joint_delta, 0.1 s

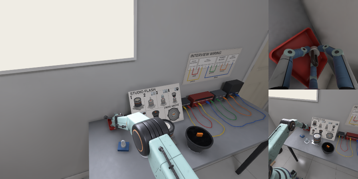R joints -21 65 60 -81 6 142, 756 287 24, 70 20 -68, 56 -74 37, 25, tips 0 -18 146, 19 11 147, -18 11 146. Torso joints 277. Base. Camera 62 203 748, 84 -7 -54, -8 -100 0

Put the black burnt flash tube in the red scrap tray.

R500498502503500497486t500504498i493496497m507497497 B500500500
